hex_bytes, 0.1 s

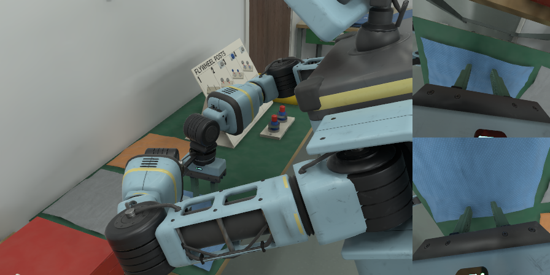R -31 694 989, 0 100 1, -90 0 43, 43. L -118 693 824, -1 100 0, -90 -1 45, 43. Base. Camera 721, -2 46 89, 100 4 0

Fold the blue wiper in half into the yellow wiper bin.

80280482D8008008009BB8008018378008008009BC800800800
